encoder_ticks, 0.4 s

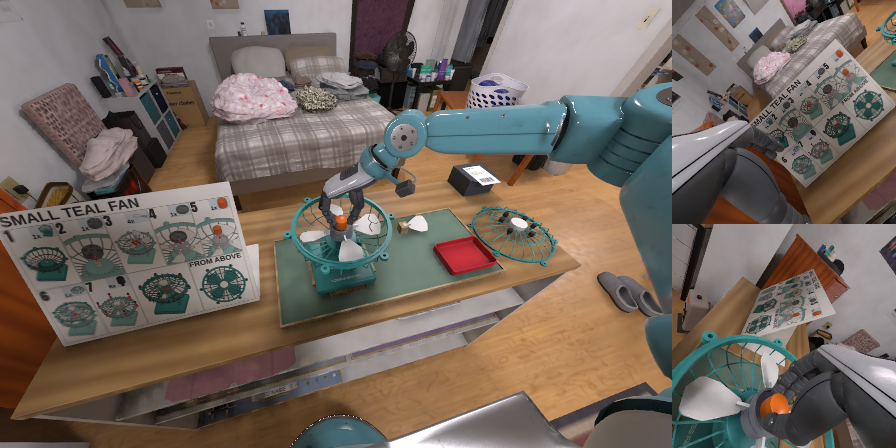R joints 112 45 -108 102 109 -44 -19, 508 -122 192, 0 -1 -100, 36 93 -1, 20, tips 16 29 124, 24 64 125, 7 64 125. L joints -5 64 69 138 90 -112 25, 300 426 317, 0 0 -100, -100 0 0, 96, tips 15 12 123, 21 -106 124, 4 -106 125. Torso joints 272. Base. Head -14 46. Camera 160 -20 548, 68 -17 -72, -25 -97 0
3327,2555,814,3211,3288,1547,1832,20,16,29,124,24,64,125,7,64,125,1989,2775,2830,3613,3067,779,2327,96,15,12,123,21,-106,124,4,-106,125,272,0,0,2048,1885,2569

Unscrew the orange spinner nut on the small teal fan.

3162,2412,1035,2897,3470,1126,1173,5,15,47,118,22,55,123,6,55,121,1987,2772,2828,3615,3064,781,2326,96,15,12,123,21,-106,124,4,-106,125,273,0,0,2048,1885,2569
